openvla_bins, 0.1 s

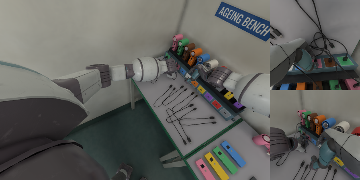R 358 -93 799, -42 27 87, 53 -70 48, 32, tips 23 22 137, 24 95 139, 9 54 93. L 338 -191 975, 60 -53 60, 0 -75 -66, 2, tips 21 -44 152, 24 -76 154, 9 -55 79. Base. Camera 743, 0 -57 -82

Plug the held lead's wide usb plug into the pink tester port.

128 128 128 128 128 128 70 128 128 128 128 128 128 128 128 128 128 128 128 128 128 128 25 128 127 129 128 128 129 128 131 130 128 128 128
